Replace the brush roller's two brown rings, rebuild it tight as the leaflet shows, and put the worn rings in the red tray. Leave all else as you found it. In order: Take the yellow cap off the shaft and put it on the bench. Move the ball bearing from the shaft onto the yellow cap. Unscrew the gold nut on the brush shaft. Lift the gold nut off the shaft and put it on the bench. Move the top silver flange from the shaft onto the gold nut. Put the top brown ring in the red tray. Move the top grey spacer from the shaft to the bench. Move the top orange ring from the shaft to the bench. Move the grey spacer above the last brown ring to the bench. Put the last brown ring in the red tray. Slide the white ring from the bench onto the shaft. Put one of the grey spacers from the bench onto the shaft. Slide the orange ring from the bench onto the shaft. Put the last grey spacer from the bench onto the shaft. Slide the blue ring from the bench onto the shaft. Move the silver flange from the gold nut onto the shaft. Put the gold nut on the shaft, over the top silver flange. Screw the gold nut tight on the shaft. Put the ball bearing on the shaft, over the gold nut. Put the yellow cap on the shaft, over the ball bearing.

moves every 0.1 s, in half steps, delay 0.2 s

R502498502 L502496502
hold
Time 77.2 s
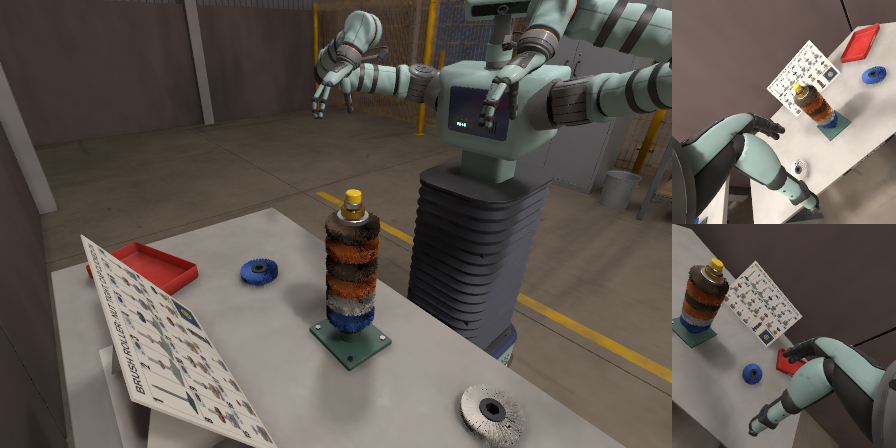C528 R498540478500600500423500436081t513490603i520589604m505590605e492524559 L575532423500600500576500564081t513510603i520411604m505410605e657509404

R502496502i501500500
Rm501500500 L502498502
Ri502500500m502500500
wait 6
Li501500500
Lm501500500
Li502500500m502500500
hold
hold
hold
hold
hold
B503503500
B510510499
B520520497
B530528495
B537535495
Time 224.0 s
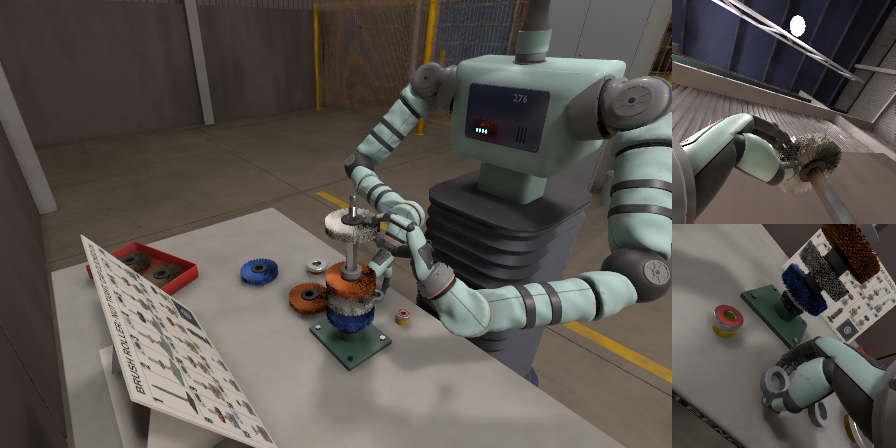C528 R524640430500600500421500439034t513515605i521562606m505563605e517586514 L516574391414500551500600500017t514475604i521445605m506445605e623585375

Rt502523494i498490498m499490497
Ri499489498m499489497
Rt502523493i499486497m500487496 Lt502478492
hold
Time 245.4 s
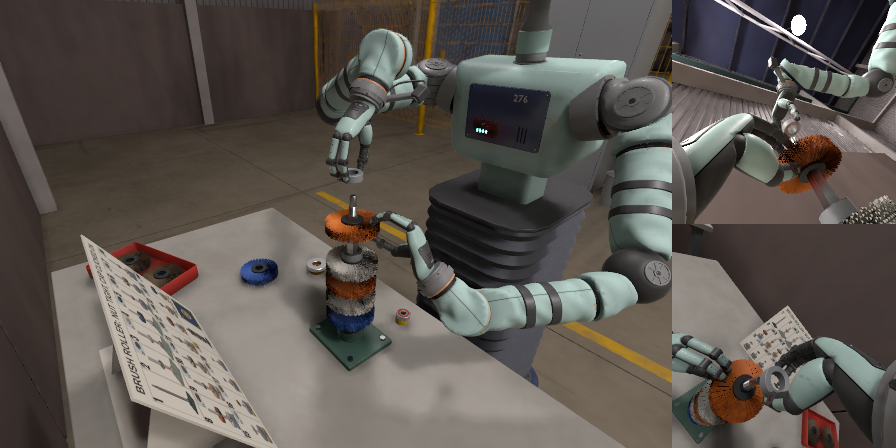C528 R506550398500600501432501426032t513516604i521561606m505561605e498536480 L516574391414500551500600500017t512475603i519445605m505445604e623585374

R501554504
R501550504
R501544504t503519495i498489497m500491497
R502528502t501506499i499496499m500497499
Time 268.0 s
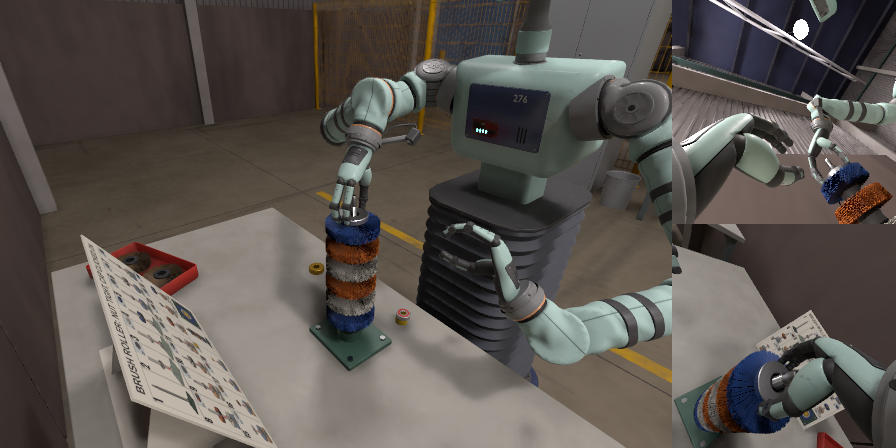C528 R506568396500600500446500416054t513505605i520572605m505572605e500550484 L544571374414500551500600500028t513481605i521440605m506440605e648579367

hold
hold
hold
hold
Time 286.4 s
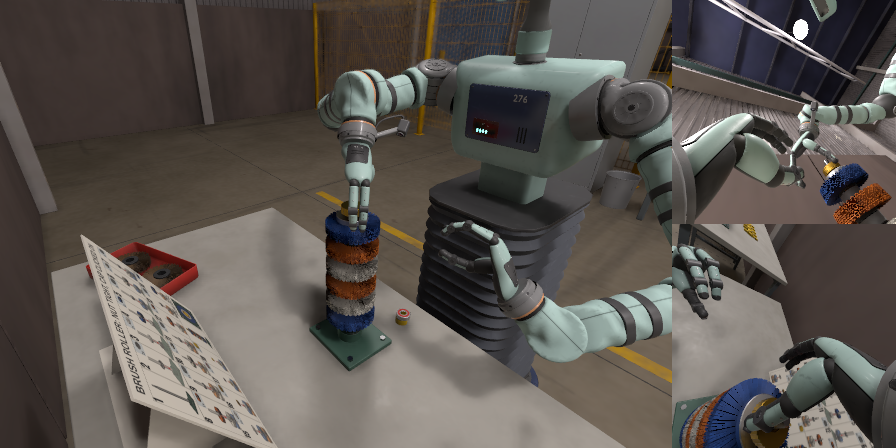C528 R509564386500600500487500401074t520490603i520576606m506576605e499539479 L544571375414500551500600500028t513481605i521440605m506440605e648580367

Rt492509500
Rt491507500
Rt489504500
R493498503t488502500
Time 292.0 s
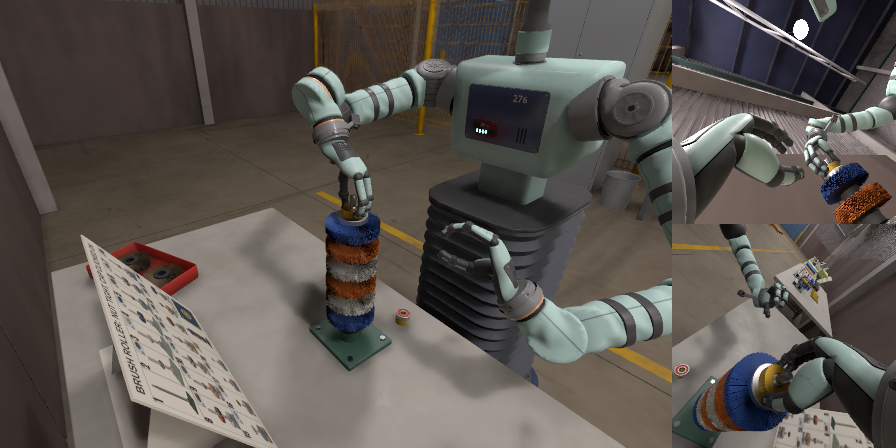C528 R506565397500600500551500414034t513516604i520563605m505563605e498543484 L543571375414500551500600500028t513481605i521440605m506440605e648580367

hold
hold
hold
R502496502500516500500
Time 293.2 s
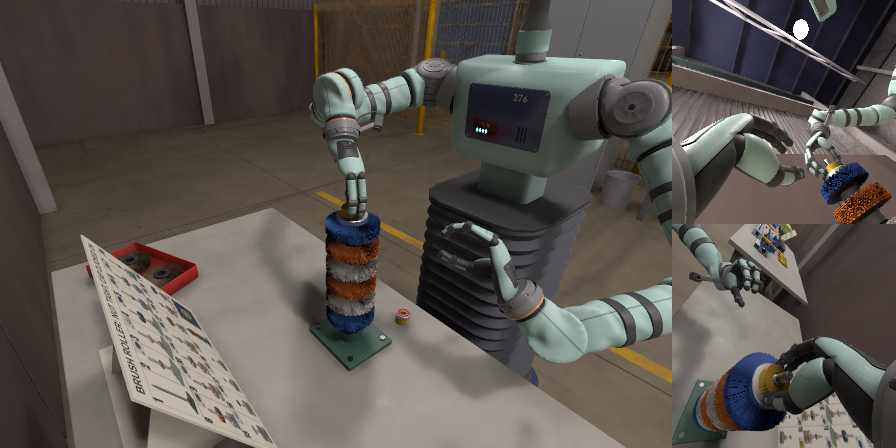C528 R506565397500600500510500400033t512517604i522562605m506562605e496543489 L543571375414500551500600500028t513481605i521440605m506440605e648580367

R502496502500538500500
R502496502500538500500
R500496502500536500500t507539483
R500496502498536500500e503496488
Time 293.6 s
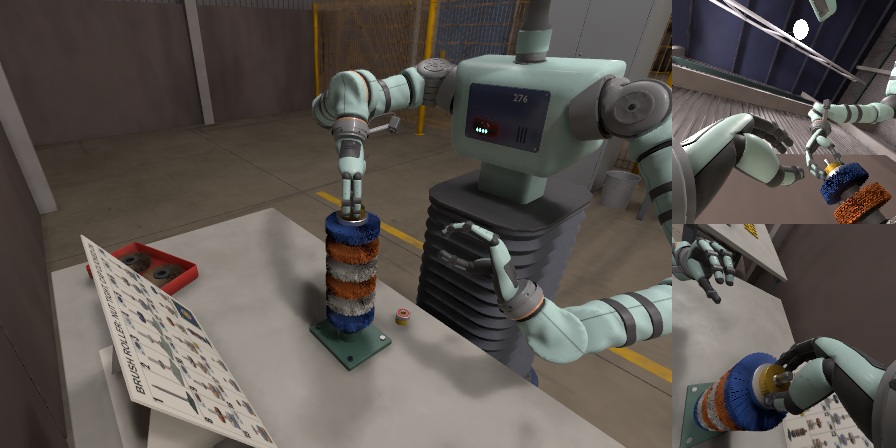C528 R506565397500600500482500402033t510517604i522562605m506562605e495540490 L543571375414500551500600500028t513481605i521440605m506440605e648580367

R500496502500538502500
R500496502500538502500t511539483
R500496502500538500500
R499496504500538500500
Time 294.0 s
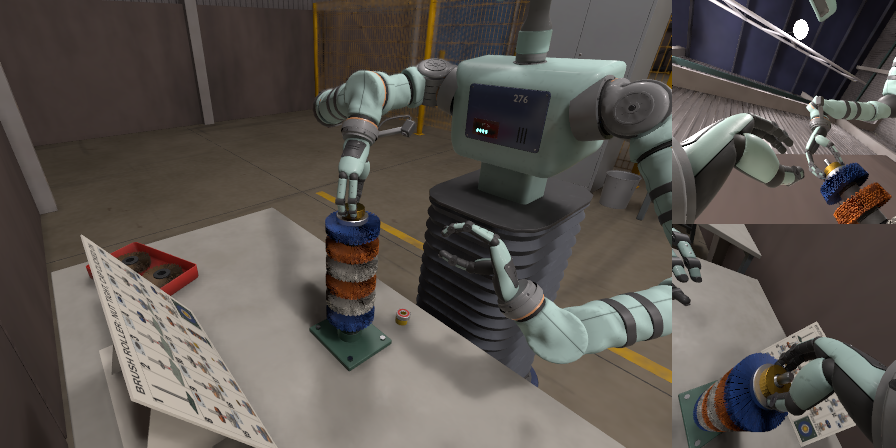C528 R507565397500600500456500410032t507517604i522561605m506563605e495539488 L544571375414500551500600500028t513481605i521440605m506440605e648580367

R499496504500536500500t515539482i495481494
R500496502500528500500
R500496502500520500500
R500496502500516500500
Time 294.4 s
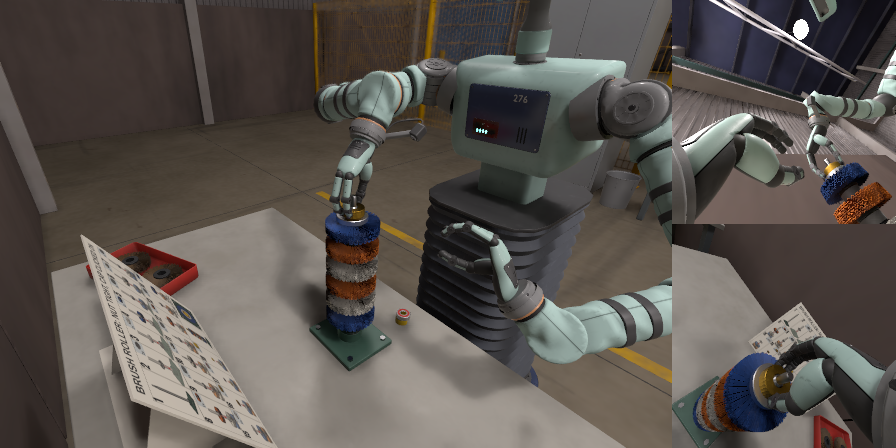C528 R506565397500600500434500425032t507517604i522562605m507562605e496535484 L543571375414500551500600500028t513481605i521440605m506440605e648580367

R500496502500514500500t517539482i496480494m498480492
R500498502500498500500
hold
Rt518540481
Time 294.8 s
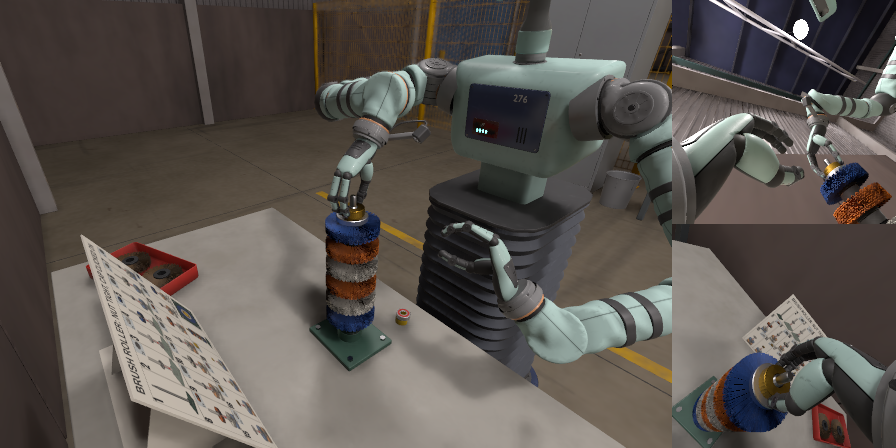C528 R506565397500600500428500431032t506517604i520562605m507562605e497534482 L543571375414500551500600500028t513481605i521440605m506440605e648580367

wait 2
Rt514530490i498486497m498486496
Rt505509499i499496499m499496499
Rt500499500i500501500m500501500
Rt500499500i500501500m501501500
Rt501499500i500502500m501502500
Rt501499500i500502500m500502500
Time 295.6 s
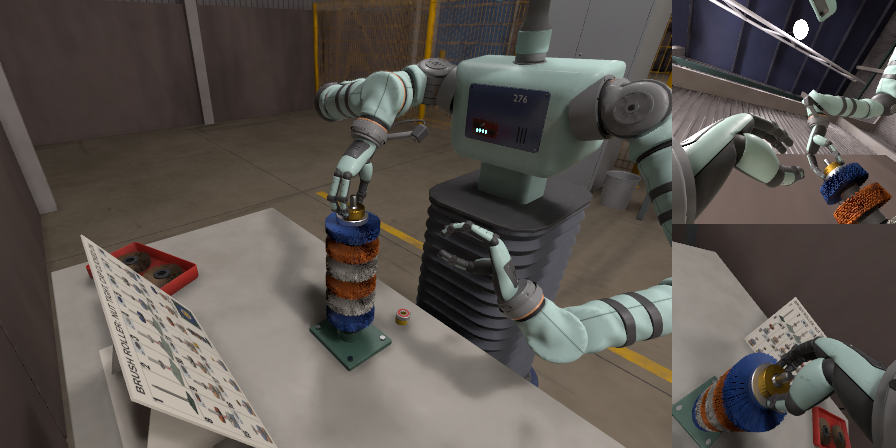C528 R506565397500600500430500428035t507515604i520563605m506562605e497534483 L543571375414500551500600500028t513481605i521440605m506440605e648580367

Rt503494499i500506500m500506500
Rt505491499i500507500m500508500
R501496504t505494500i500505500m499505500
Rt503499501i500501500m499501500
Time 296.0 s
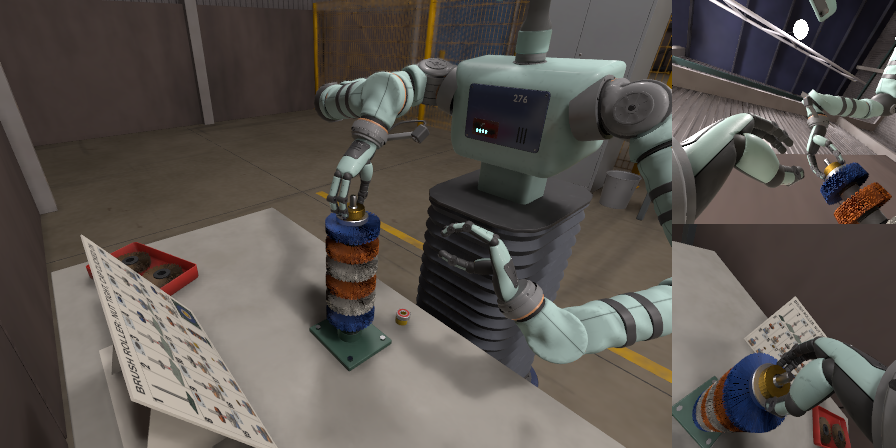C528 R506565397500600500430500429041t508512604i520566605m506566605e497534483 L543571375414500551500600500028t513481605i521440605m506440605e648580367

hold
hold
hold
R502468502t500501500
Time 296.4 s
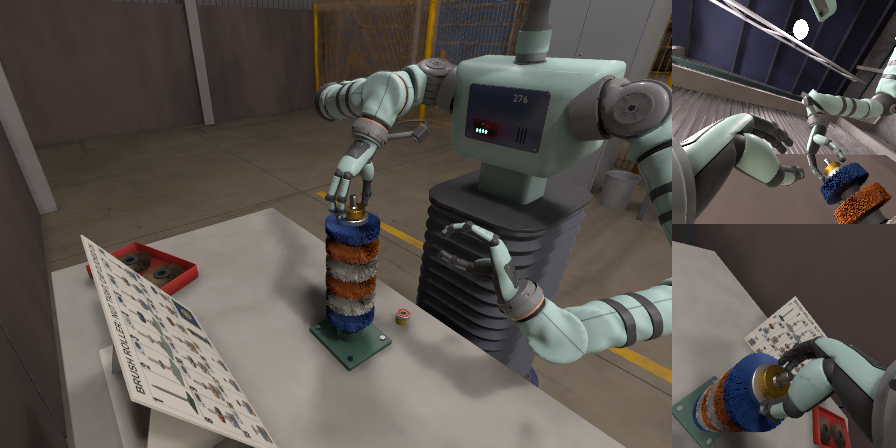C528 R506565397500600500430500429050t512508604i520570605m505570605e497534483 L543571375414500551500600500028t513481605i521440605m506440605e648580367

R502436502t500503500i500497500m500497500
R507424504t501504500i500498500m500499500
R517430508t501511499i499494500m500495499
R544448516500498500500t500502500i500498500m500499500
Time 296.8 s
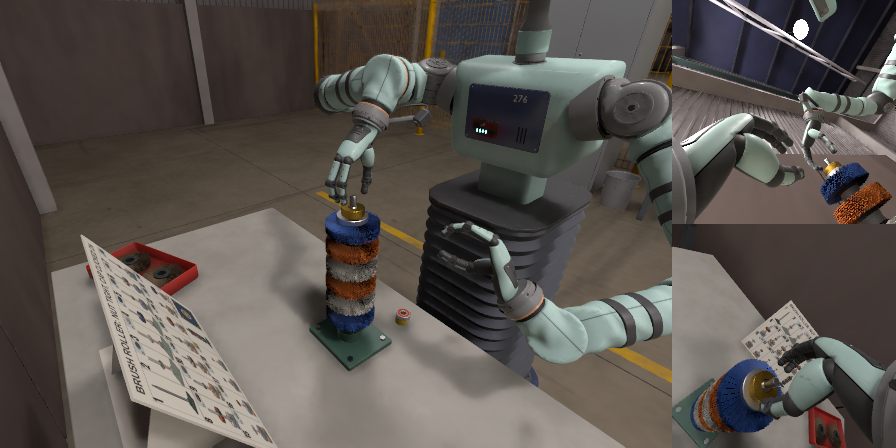C528 R506557397500600500429500429046t512510605i520569605m505569605e496530482 L543571375414500551500600500028t513481605i521440605m506440605e648580367

R572474525500494500500t500510499i499494500m500494500
R589512532500490500500t500496500i500501500m500500501
R593546533500488498500t500496500
R579576530502486498500e504548491
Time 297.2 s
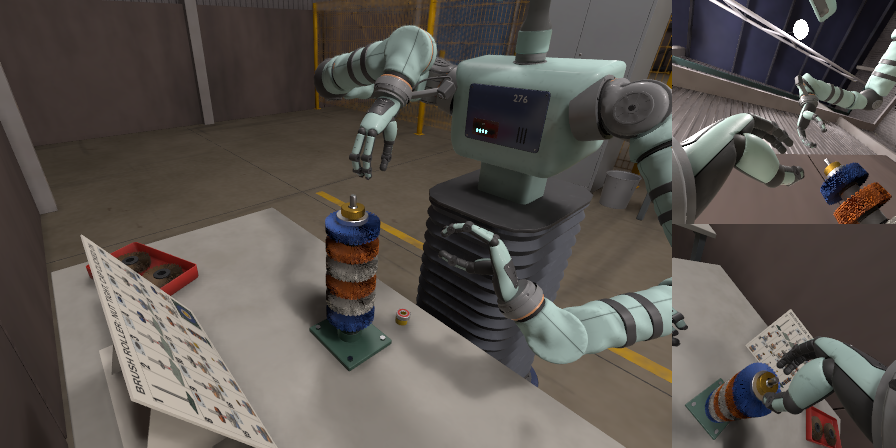C528 R518549400500600499432499427034t513518604i520564605m505564605e497521481 L543571375414500551500600500028t513481605i521440605m506440605e648580367

R562598526502486498500e503574495
R546610523500488498500m500501500e505586503
R533616518500490498500e508592510
R521616515500490500500
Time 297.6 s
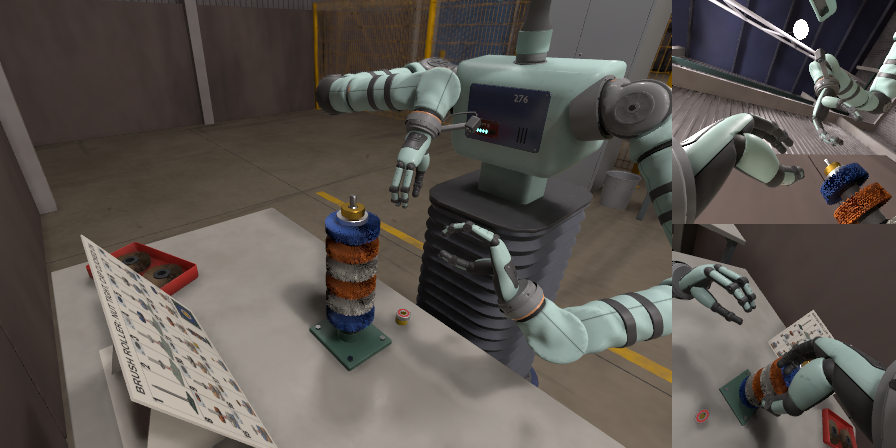C528 R534567406500600500439500421041t513512604i520566605m505566605e498529480 L543571375414500551500600500028t513481605i521440605m506440605e648580367

R513618513500492500500
R506618510498494500500
R503618507
R501620506
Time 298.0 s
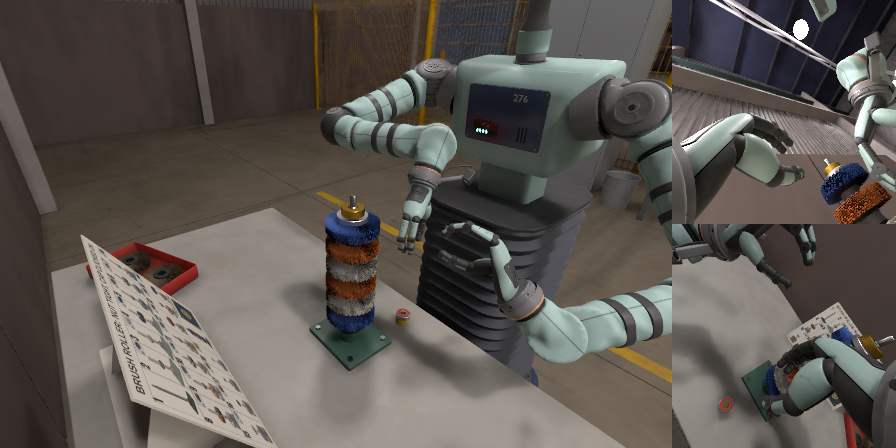C528 R538594408500600501444501417042t513512604i520566605m505567605e500549483 L543571375414500551500600500028t513481605i521440605m506440605e648580367

R499616506500498502500e523556517
R499596504e518540510
R499572504e517530508
R500538502
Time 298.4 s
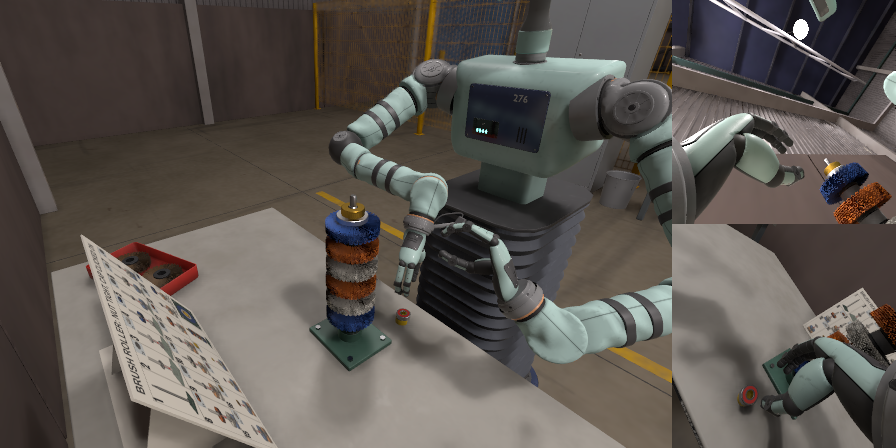C528 R538620409500600501446501416042t513512604i520566605m505567605e505564488 L543571375414500551500600500028t513481605i521440605m506440605e648580367

R500510502
hold
hold
hold
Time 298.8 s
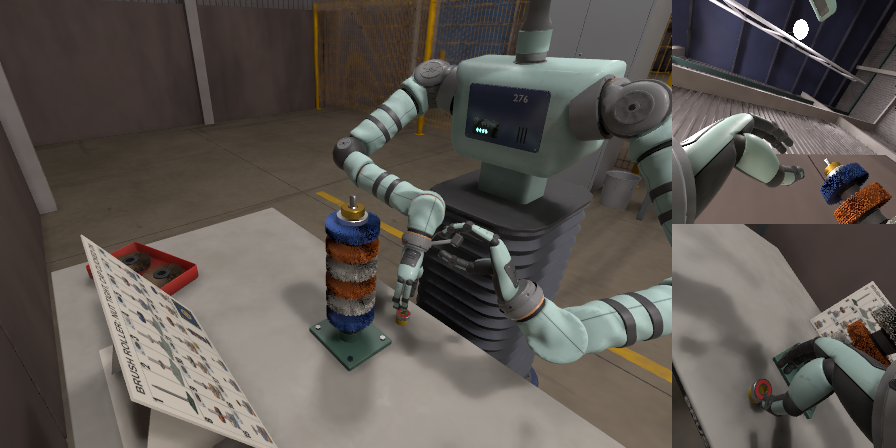C528 R538627409500600500446500416042t513512604i520566605m505567605e508568488 L543571375414500551500600500028t513481605i521440605m506440605e648580367

hold
R500496502
hold
R500496500
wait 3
R497520505
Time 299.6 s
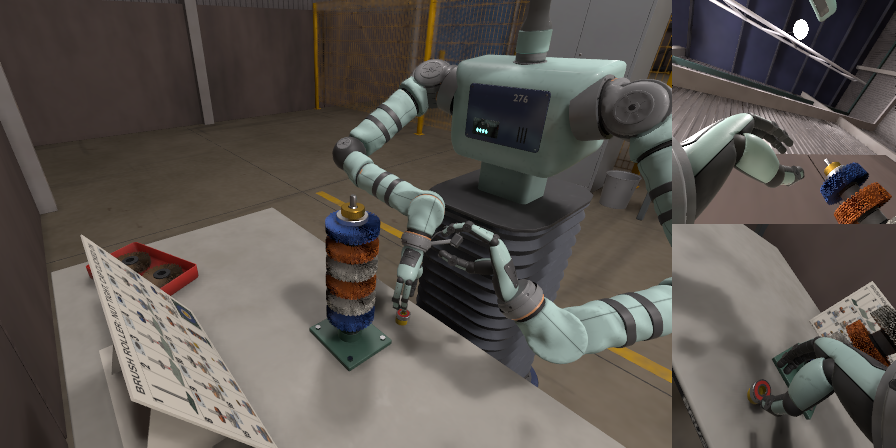C528 R538627408500600500446500416042t513512604i520566605m505567605e508568488 L543571375414500551500600500028t513481605i521440605m506440605e648580367

R497540505
R499544504
R499536504
R501520504
